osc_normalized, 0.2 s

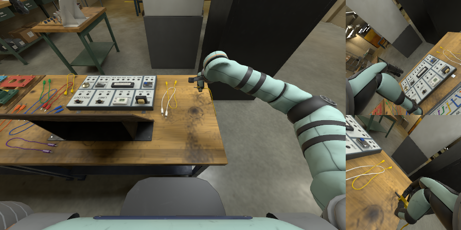R 560 -128 179, -1 0 -100, 100 0 -1, 3, tips 14 27 90, 16 47 91, 5 38 53. L 433 357 494, 0 0 -100, -100 0 0, 81, tips 13 10 103, 18 -89 104, 3 -90 105. Base. Head 0 49. Camera 120 1 568, 58 0 -81, 0 -100 0

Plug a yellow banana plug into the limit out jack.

[0.106, -0.002, -0.252, 0.000, 0.000, 0.000, 0.99, 0.000, 0.000, 0.000, 0.000, 0.000, 0.000, 0.000, 0.000, 0.000, 0.000, 0.000, 0.000, 0.000, 0.000, 0.000, -1.00, 0.000, 0.000, 0.000, 0.000, 0.000, 0.000, 0.000, 0.000, 0.000, 0.000, 0.000, 0.000, 0.000, 0.000]
